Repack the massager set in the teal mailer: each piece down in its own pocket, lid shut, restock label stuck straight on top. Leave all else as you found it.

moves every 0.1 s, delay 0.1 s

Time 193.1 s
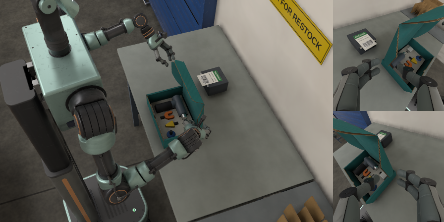C555 R537811448522569569589514458037t500472645i512527646m488526646e455787370 L505811547558570458452487413037t500528646i512473647m488474646e398779537

R532502500489485479500 L526502518521515489500
R529502513491488480500 L531502506519513489500
R522501520494491484500 L529502497514509491500
R514501519496495489500 L522502493509505494500
R506500512498498494500 L512501494504502497500
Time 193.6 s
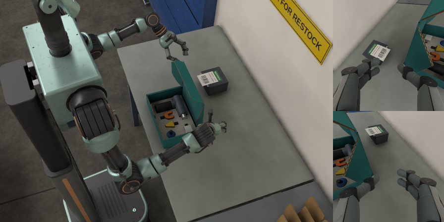C555 R554813453530571564595477480038t500472645i512527646m488527647e465787379 L521813553562571467435524428038t500528646i512473647m488473647e414779534

R501499504 L504498496501501498500
hold
hold
hold
hold
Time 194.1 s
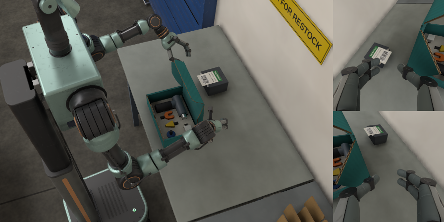C555 R555813455532570563595474481038t500472645i512527646m488527647e465787384 L523813551563570467434527430038t500528646i512473647m488473647e416779532

hold
hold
L499499499
hold
L500499499
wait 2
